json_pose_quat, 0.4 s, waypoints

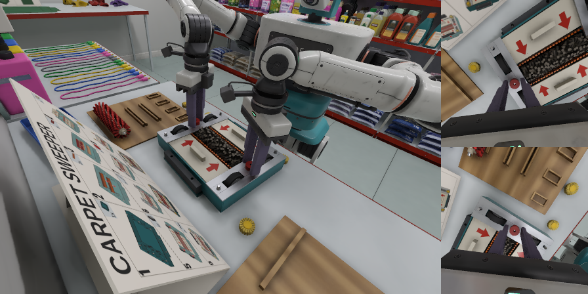R 431 -152 67, 0 0 -100, -97 -24 0, 35. L 473 90 68, 0 0 -100, -54 -84 0, 35. Base. Camera 821 239 428, -62 -45 -65, -64 77 8
{"right": {"position": [0.431, -0.152, 0.067], "rotation": [0.001, -0.788, 0.616, -0.002], "gripper": 0.035}, "left": {"position": [0.473, 0.090, 0.068], "rotation": [0.001, 0.960, -0.279, 0.000], "gripper": 0.035}, "base": [0.000, 0.000, 0.000]}

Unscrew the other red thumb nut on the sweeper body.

{"right": {"rotation": [0.001, -0.724, 0.690, -0.002], "gripper": 0.018}, "left": {"position": [0.473, 0.090, 0.067], "rotation": [-0.002, 0.929, -0.371, -0.001], "gripper": 0.017}}
